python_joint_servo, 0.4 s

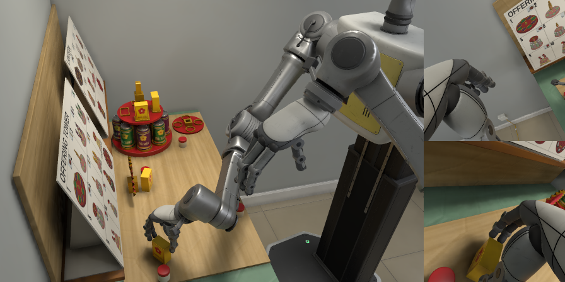R joints 47 -1 -50 56 0 -97 118, 707 -29 79, 11 5 -99, 43 -90 0, 60, tips 12 11 134, 26 88 135, 6 88 135, -11 43 71. L joints 61 62 -27 133 68 -108 69, 572 240 515, 0 0 -100, -100 0 0, 104, tips 9 10 133, 25 -112 135, 7 -113 135, -11 -113 131. Torso joints 817. Base. Camera 907 649 948, -37 -72 -59, -90 43 4
right.servo_j([0.826, -0.012, -0.879, 0.983, 0.007, -1.701, 2.067])
right.gripper.move(0.060)
right.move_thumb(0.012, 0.011, 0.134)
right.move_index(0.026, 0.088, 0.135)
right.move_middle(0.006, 0.088, 0.135)
right.move_ring(-0.011, 0.043, 0.071)
left.servo_j([1.073, 1.083, -0.468, 2.321, 1.188, -1.881, 1.199])
left.gripper.move(0.104)
left.move_thumb(0.009, 0.010, 0.133)
left.move_index(0.025, -0.112, 0.135)
left.move_middle(0.007, -0.113, 0.135)
left.move_ring(-0.011, -0.113, 0.131)
torso.move(0.817)
base.move(0.000, 0.000, 0.000)

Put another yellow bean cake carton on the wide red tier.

right.servo_j([0.828, -0.020, -0.877, 0.957, 0.013, -1.688, 2.072])
right.gripper.move(0.048)
right.move_thumb(0.013, 0.017, 0.134)
right.move_index(0.026, 0.079, 0.135)
right.move_middle(0.006, 0.079, 0.135)
right.move_ring(-0.011, 0.044, 0.070)
